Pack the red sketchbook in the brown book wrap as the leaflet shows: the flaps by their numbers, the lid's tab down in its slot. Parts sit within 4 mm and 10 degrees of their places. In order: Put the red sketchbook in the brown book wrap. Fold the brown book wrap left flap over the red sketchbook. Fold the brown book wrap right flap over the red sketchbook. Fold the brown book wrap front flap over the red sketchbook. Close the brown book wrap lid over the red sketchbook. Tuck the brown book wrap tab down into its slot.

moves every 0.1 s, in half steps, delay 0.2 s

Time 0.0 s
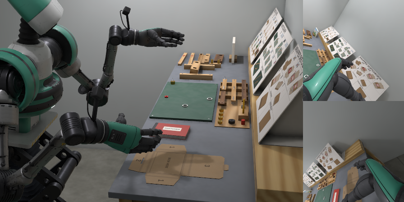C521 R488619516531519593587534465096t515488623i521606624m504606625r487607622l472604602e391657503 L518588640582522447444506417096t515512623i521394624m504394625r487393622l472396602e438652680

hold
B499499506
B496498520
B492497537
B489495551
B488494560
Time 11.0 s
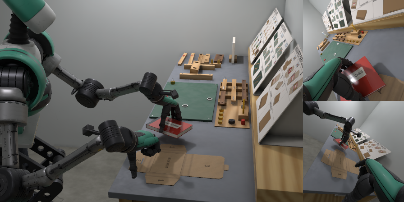C521 R491650522518594528552466579072t515488623i515605624m506544574r490540566l479539560e401653497 L513666619501600501434501425096t515511623i521396624m504396625r488396621l472404606e434643653

L495498446500538500500e502498503
L496500447500538500500
L495500446500538500500t498459503i500521504
L495498446499538498500
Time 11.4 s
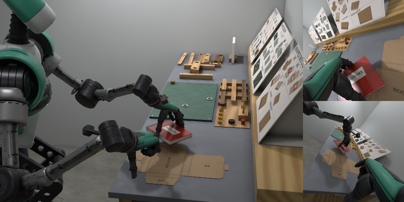C521 R491650522518594528552466579072t515488623i515605624m506544574r490540566l479539560e401653497 L512666608501600501416501446096t515511623i521396624m504396625r488396621l472404606e433643653

L495500446497538499500
L493500447498536501500
L494502448500536500500
L495502450500534500500e509486503
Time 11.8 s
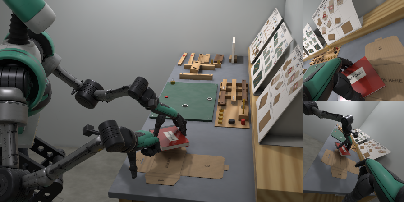C521 R491650522518594528552466579072t515488623i515605624m506544574r490540566l479539560e401653497 L511666596501600500404501472096t514511623i521396624m504396625r488396621l472404606e433643652

L496506455500532500500e514480510
L496508459499530498500e511486505
L497516463499526498500e504496499
L496520466498524501500e506494501
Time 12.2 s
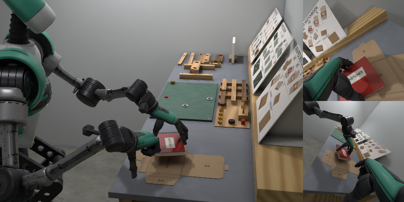C521 R491650522518594528552466579072t515488623i515605624m506544574r490540566l479539560e401653497 L510668585501600501400501498096t514511623i521396625m504396625r488396621l472404606e435641651

L498522468498522501500t500460504m500515501e511488505
L498520472500520500500e507490503
L497512485e502498499
Le498500501
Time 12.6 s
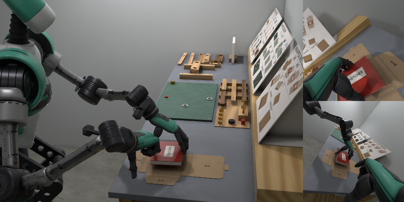C521 R491650522518594528552466579072t515488623i515605624m506544574r490540566l479539560e401653497 L509672577501600500401501517096t514511623i521396625m504396625r488396621l472404606e437639651

hold
L500498500
hold
hold
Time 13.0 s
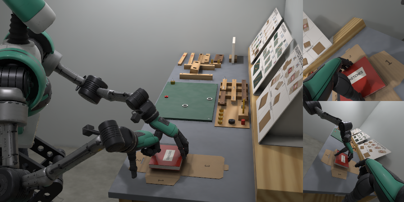C521 R491650522518594528552466579072t515488623i515605624m506544574r490540566l479539560e401653497 L509674575501600500402501521096t514512623i521396625m504396625r488396621l472404606e437639651

L501504497t501460504r500506501
L501514494e503496501
L499518496500498500500e505492504
L502514499e506492505
L500510500e502496503
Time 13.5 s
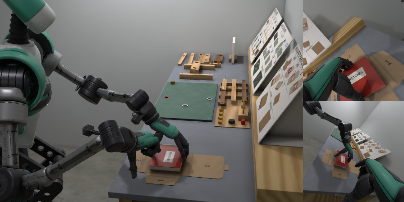C521 R491650522518594528552466579072t515488623i515605624m506544574r490540566l479539560e401653497 L509676574501600500402501521096t515512623i521396625m504396625r488396621l472404606e437638651

L500508500e499500503
L500506500
hold
hold
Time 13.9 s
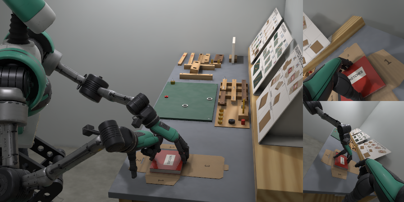C521 R491650522518594528552466579072t515488623i515605624m506544574r490540566l479539560e401653497 L510678574501600500402501520096t515512623i521396625m504396625r487396621l472404606e438637651

L500498500500500500500
hold
hold
L500500500
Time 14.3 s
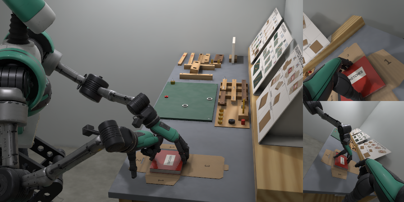C521 R491650522518594528552466579072t515488623i515605624m506544574r490540566l479539560e401653497 L510678574500600500402500520096t515512623i521396625m504396625r487396621l472404606e438637651

Rt500501500i500495501 Lt500464504i499518504m501513500
R503504505t500506502i500488502 L500502500t500484504i500508503m500506501r500503501l500499500
R509510513t500511501i500483497 L498506501501500497500t500501500i501500500m500499500r500499500
R514514517t500514501i500486494 Li500499500
R514516517t500512498i500495497 L498504501t500501500i500499500m500498500r500498500l500499499
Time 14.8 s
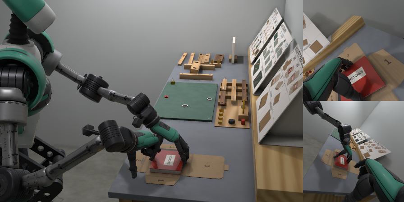C521 R491650523518594528552466579067t515489623i515600625m506544574r490540566l479539560e401653497 L510678574500600500402500520096t515512623i521395625m504396625r487396621l472403606e438637651

R514514517t500509493i500498495 L498500501t500501500i500499500m500498500r500498500l500498499
R512512518t500507498i500494497 L498494501t500503498i500498499m500496498r500496499l500497498
R512512518t500496502i500499498 L498478501499500498500t500509495i500494496m500491495r500491495l500488493
R512514518t500499500i500501499 L499458503499500496500t501511493i500485491m500489493l500483489
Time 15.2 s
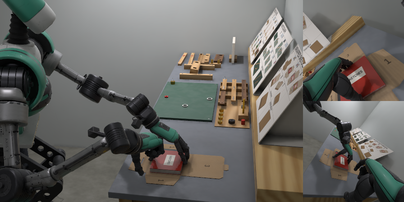C521 R494654526518594529552466579045t515505623i515587621m506544574r490540566l479539560e402654498 L510678574501600500402501521096t515515622i521393624m504394625r487394621l472402606e438638652

R514514517502498499500t500503496i500500499 L501454504498500494500t501508495i500489493m500491494r500492495
R513514515t500513500i501490499m500500498r500500498l500501498 L501462504498500494500t499503498i500494496r500494496
R513514515t500500499i500501500m500499500r499500500l501500500 L500476507498502494500i500501500m500498499
R514514517t500498497m500500501r500500501 L501486512499506491500
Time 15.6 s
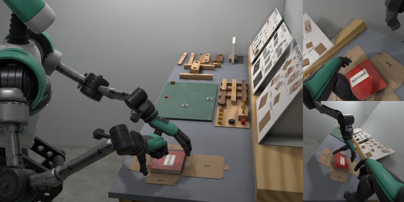C521 R497657530518594529551466579042t516507621i515584617m506544574r490540566l479539560e404655500 L510672575504600499402504520096t516525616i521381617m504383619r487385616l472387595e439636653

R512514518t499495495i499506500m500500501r500500501l500500501 L501492519499512491500
R512512518t499499496 L504494524499516491500
R512512518 L507496532497520492500
R514514517 L508496536496526491500
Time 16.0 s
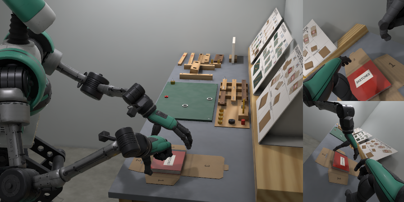C521 R500660534518594529551466579040t516509618i515585617m506543574r490540566l479539560e406655501 L510668577510600498404510525096t515525616i521382616m504381618r487381614l472385594e438637658

R511514517 L508496540496530491500
R513512515 L508498543494534492500e486490565
R513512515 L509498545494534492500
R510510515 L509498545494534492500
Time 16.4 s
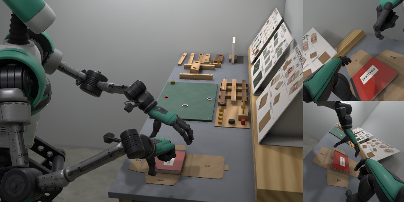C521 R503663537518594529551466579040t515509617i515585617m506544574r490540566l478539560e407656503 L512667584516599493411517542096t515525616i521382616m504381618r487381614l472385594e436637669

R509510513 L509498545493536493500
R510510510 L510498547493536493500
R510510510 L511498548494534495500
R508510512499498498500 L511500545492534496500
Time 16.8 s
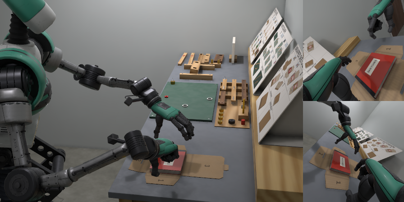C521 R505666541518594529551466579040t515509617i515585617m506544574r490540566l478539560e409657504 L514667593519597484426524563096t515525616i521382617m504381618r487381614l472385594e432634681

R508508512 L511500545492536496500
R508508512 L511500545492534496500
R506506508 L508500533492524496500
L503500512496512498500
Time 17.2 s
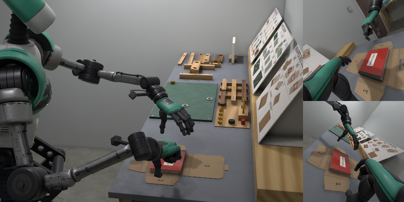C521 R507668543518594529550466579040t515509617i515585617m506544574r490540566l478539560e411657505 L516667603518595475446531578096t515525616i521382617m504381618r487381614l472385594e431631688

hold
hold
hold
Lt500499500i499501501m500503501
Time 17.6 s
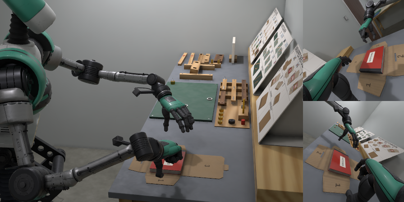C521 R508669544518594529550466579040t515509617i515585617m506544574r490540566l478539560e411657506 L517666607517594469456535583096t515525616i521382617m504381618r487381614l472385594e430631688

Lt501496502i498504503m500520501r500513504l500503502
Lt501492505i496509506m501559488r500551500l501526512
Lt501489506i495511506m502565468r501571476l505563503
Lt502491505i496509504m502550458r503562453l507571473
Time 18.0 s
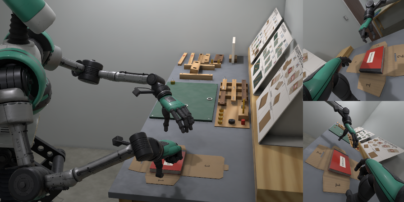C521 R508669544518594529550466579040t515509617i515585617m506544574r490540566l478539560e411657506 L517666607517594470455535583096t515523617i520384618m504394619r487388616l472387595e430631688

Lt500494503m502521468r502530458l505548457
Lr501508478
Lm500501495r501501491l500500485
Lt499500500m500500498r500500495l500500495
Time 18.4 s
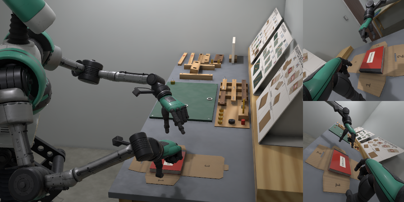C521 R508669544518594529550466579040t515509617i515585617m506544574r490540566l478539560e411657506 L517666607517594470455535583073t516513623i515394623m506456577r490460573l479462570e430631688

R500500500 L498502501t499497501i500510502r500500496l501500497
R500506500 L498510501t500491501i500516502
R498512501 L500516500t500489501i500517497
R498514501 L501520497t500489500i500512492
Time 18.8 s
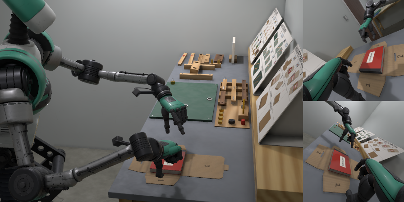C521 R508669544518594529550466579040t515509617i515585617m506544574r490540566l478539560e411657506 L517667607517594470455535583068t515511623i515400625m506456574r490460567l479461561e430631688

R498514501 L500518500t500491497i500504494
R501514502 L500518500t500492496i500501496
R501512502 L500514500t500494493
R499510503 L499514498t500495500i500503500r500500499l500500499
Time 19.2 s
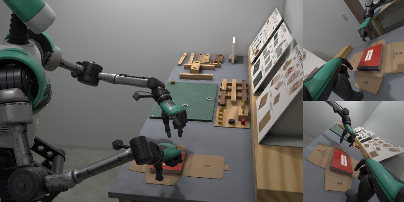C521 R508672544518594529550466579040t515509617i515585617m506544574r490540566l478539560e410658506 L517671607517594470455534583046t515496623i515415619m506456574r490460567l479461560e430633687

R498510501 L499512498t500502502i499500500
R498510501 L499512498t500499498
R501510502 L500512500t499499495i500499499e502498499
R501510502 L500510500t499499495
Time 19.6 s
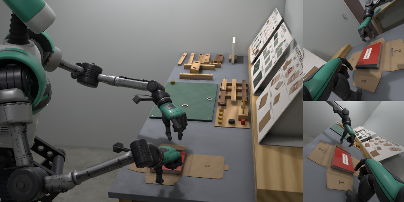C521 R508675544518594529550466579040t515509617i515585617m506544574r490540566l478539560e410658507 L517674607517594470455535583042t515493622i515416618m506456574r490460566l479461559e429634686

R500508500 L500508500t500500498
R498510501 L499510498
R500510500 L500510500
R500510500 L500510500
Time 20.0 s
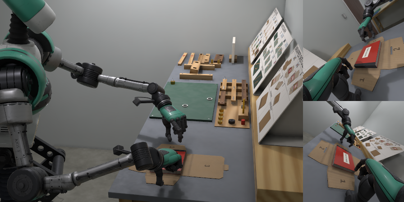C521 R508677544518594529550466579040t515509617i515585617m506544574r490540566l478539560e409658507 L517676607516594470455535583041t515491616i515415617m506456574r490460566l479461559e429634686

R500508500 L500508500
hold
hold
R500504500 Lt500501500
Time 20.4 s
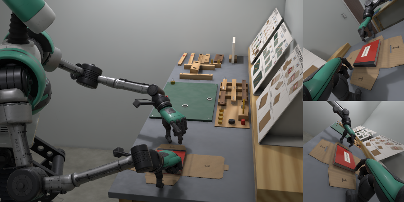C521 R508678545518594529550466579040t515509616i515585617m506544574r490540566l478539560e409658508 L517678607517594470455535582040t515491616i515415617m506456574r490460566l479461559e429635685

hold
R501504502t501499500 L499502498
R503502508503500501500 L498502494t500501501
R503502512 L498502489
R503502515t501499501 L497502485
R503502515 L497504485
R502502511t501498501 L499504488
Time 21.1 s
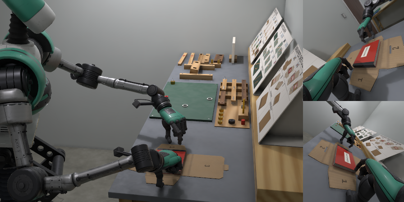C521 R508679546518594529550466579040t515509616i515585617m506544574r490540566l478539560e409659508 L517678606517594470455534583041t514491616i515415617m506456574r490460566l479461559e429635685

R502502506500500500500t502499501 L500502493t502501500
R501500504 L499498496t503500500
R501494504 L499494496
R499488503t502501500 L498488497t504499500
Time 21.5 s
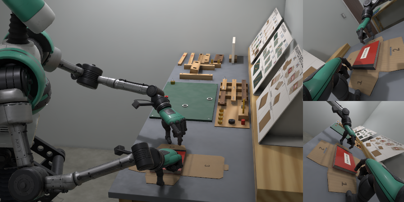C521 R508678547518594529550466579042t514507617i515585617m506544574r490540566l478539560e410659509 L517678604517594470455534583042t513493617i515415617m506456574r490460566l479461559e430635684

R499482503t502502499 L498482497t504498500
R501478504t502503499 L497476495
R500476507t502504499 L496474491t504497499
R500476510 L497474488
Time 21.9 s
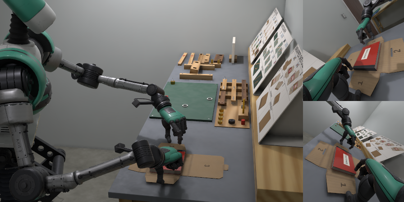C521 R509676548518594529550466579043t514506617i515585617m506544574r490540566l478539560e410659508 L517676604517594470455534583042t514493617i515415617m506456574r490460566l479461559e430634685

R502476513 L497476485t504497499
R503480519t503504499 L495480479t504497499
R503486519 L495486479t503497499
R502494513 L496494483
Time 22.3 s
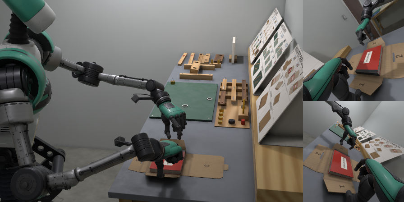C521 R509671549518594529550466580042t514507617i515585617m506544574r490540566l478539560e412658508 L516671602517594470455534583042t515492617i515415617m506456574r490460566l479461559e431633685

L499500491t503498500
R501502504
hold
R499502498 L501500502t501499500
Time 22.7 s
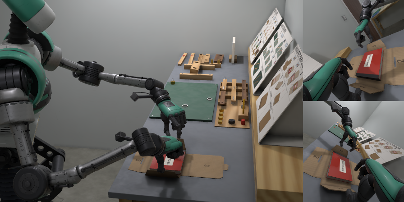C521 R509669551518594529550466580039t516510616i515585617m506544574r490540566l478539560e413658508 L516669600516594470455534583039t516490616i515415617m506456574r490460566l479461559e432632685

R497500485t501500500 L503498515
R494502473 L506502527
R491512470t499498500 L506512530t499501500
R493528476t498498500e485506503 L505528525
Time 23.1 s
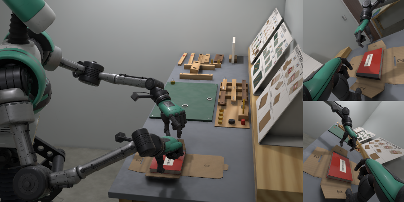C521 R509669550518594529550466579038t517511616i515585617m506544574r490540566l478539560e413658508 L516669601516594470455534583039t517490616i515415617m506456574r490460566l479461559e431632685

R498538487 L502538513t498502500
R501538502 L500538500
R504524517 L497526485e502504492
R505512525 L495512475
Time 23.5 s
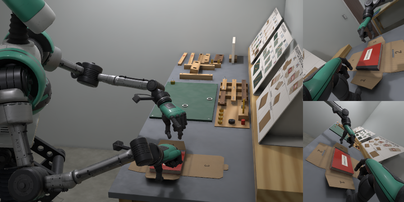C521 R508674545518594529550465579040t515509616i515585617m506544574r490540566l478539560e410658508 L517674606517594470455535583040t516491616i515415617m506456574r490460566l479461559e429634686

R507502532 L493502468
R505498533 L492500467
R504492524 L496492476499496503500
R503486515 L500486486498490504500
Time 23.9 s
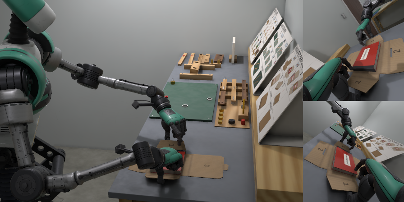C521 R509678550518594529550466579041t515508616i515585617m506544574r490540566l478539560e411659510 L516678601516594470455534583041t515492616i515415617m506456574r490460566l479461559e430635684

R502480513502500499500 L500482490495486506500
R502478513502498499500t500501501 L502480492494482509500
R503480515 L503480491492478510500t501499500
R502484518502498499500 L502484489491474511500
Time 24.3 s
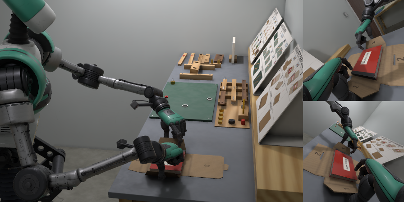C521 R510676554518594530550465579041t515508616i515585617m506544574r490540566l478539560e412659511 L516675597515594469449534579041t514492616i515415617m506456574r490460566l479461559e431634683

R502488521t501502500 L501490487489472512500t501498500
R502490521502498499500 L501492487489470512500
R503492519502498499500 L501492487487470513500t501499501
R503494519502498499500t501502499 L500494490486468512500
